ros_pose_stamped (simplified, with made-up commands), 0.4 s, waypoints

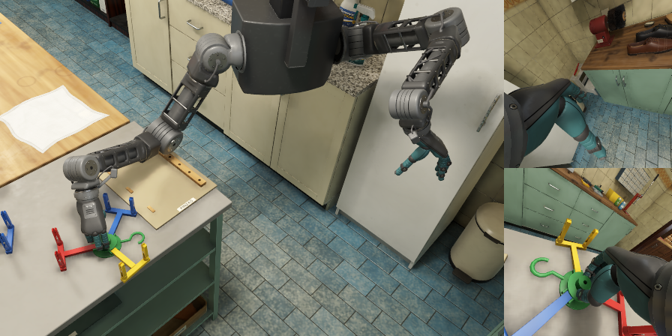R 427 -652 32, 1 1 -100, 100 5 1, 22, tips 22 28 124, 23 68 125, 6 61 123, -10 43 56. L 592 188 317, 6 -9 -99, -24 -97 7, 96, tips 15 12 123, 21 -106 124, 4 -106 125, -13 -107 122. Base. Camera 1253 -518 1149, -66 24 -72, 26 96 8
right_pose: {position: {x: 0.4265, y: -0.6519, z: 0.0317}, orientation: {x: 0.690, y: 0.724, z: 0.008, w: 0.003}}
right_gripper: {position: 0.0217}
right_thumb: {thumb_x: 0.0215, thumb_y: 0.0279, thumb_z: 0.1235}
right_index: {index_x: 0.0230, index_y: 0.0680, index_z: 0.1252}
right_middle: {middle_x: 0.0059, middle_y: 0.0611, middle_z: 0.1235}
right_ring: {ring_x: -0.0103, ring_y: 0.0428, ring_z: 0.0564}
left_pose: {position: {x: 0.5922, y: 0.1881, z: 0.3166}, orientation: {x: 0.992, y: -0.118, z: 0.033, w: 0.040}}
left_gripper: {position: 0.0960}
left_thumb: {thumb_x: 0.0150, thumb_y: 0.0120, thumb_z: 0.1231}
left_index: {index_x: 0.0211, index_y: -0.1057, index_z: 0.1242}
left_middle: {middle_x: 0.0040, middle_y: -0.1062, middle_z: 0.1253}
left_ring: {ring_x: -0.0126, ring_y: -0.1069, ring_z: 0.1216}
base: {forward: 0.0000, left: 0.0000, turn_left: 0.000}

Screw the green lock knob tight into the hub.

right_pose: {position: {x: 0.4215, y: -0.6405, z: 0.0063}, orientation: {x: 0.576, y: 0.818, z: 0.000, w: -0.010}}
right_gripper: {position: 0.0069}
right_thumb: {thumb_x: 0.0164, thumb_y: 0.0353, thumb_z: 0.1225}
right_index: {index_x: 0.0230, index_y: 0.0598, index_z: 0.1242}
right_middle: {middle_x: 0.0061, middle_y: 0.0611, middle_z: 0.1233}
right_ring: {ring_x: -0.0103, ring_y: 0.0428, ring_z: 0.0554}
left_pose: {position: {x: 0.5923, y: 0.1875, z: 0.3152}, orientation: {x: 0.992, y: -0.118, z: 0.033, w: 0.041}}
base: {forward: 0.0001, left: 0.0001, turn_left: 0.000}
